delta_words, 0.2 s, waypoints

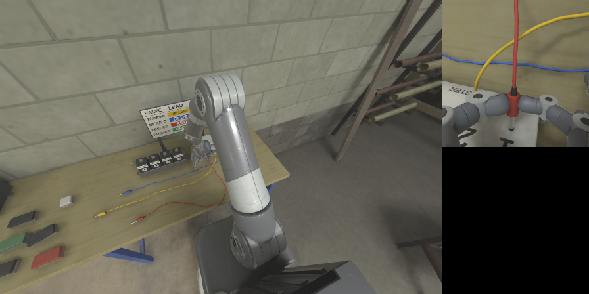R -89 764 583, 19 96 21, -89 26 -38, 8, tips 0 -19 156, 30 98 175, 0 12 159, -30 98 175. Base. Camera 833, 0 75 66, 100 0 0

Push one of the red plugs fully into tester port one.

R left 5 away 10 close 8t500515491i500500500m500476485r500500500
